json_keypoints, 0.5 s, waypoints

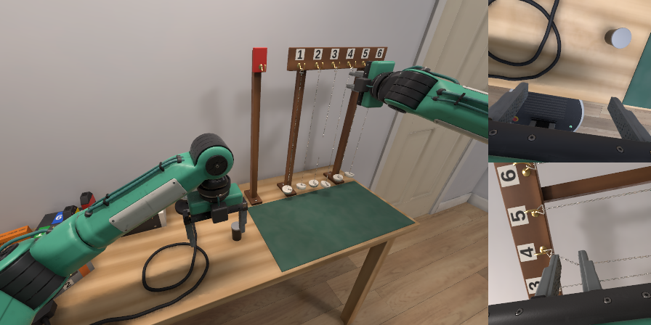R 660 -575 430, 98 -22 -3, -3 0 -100, 24. L 492 -97 132, 0 0 -100, 0 -100 0, 110. Camera 140 -34 525, 82 -30 -49, -34 -94 0
{"right": {"points": [542.5, -549.1, 433.6, 660.2, -575.1, 452.7, 659.1, -575.0, 408.2]}, "left": {"points": [492.2, -96.8, 252.5, 492.0, -161.5, 132.3, 491.8, -31.5, 132.7]}}

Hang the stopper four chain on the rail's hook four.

{"right": {"points": [465.3, -560.2, 401.1, 583.7, -586.2, 448.3, 581.1, -586.0, 347.6]}, "left": {"points": [492.0, -96.9, 252.5, 491.9, -161.6, 132.3, 491.6, -31.6, 132.6]}}
